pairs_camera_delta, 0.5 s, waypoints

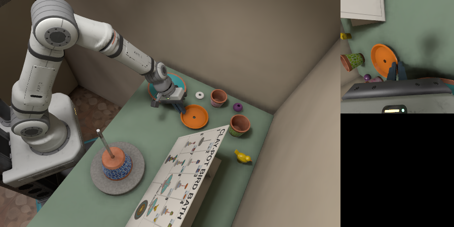R 51 -12 980, 47 62 62, -78 -3 62, 5. Base. Camera 859, 3 -50 -86

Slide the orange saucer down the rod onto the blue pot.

position x=-14 y=-24 z=-65 rotation rx=-0.6 ry=+1.8 rz=+2.6 grip=-5 | base forward=+0 left=+0 turn_left=+0.0
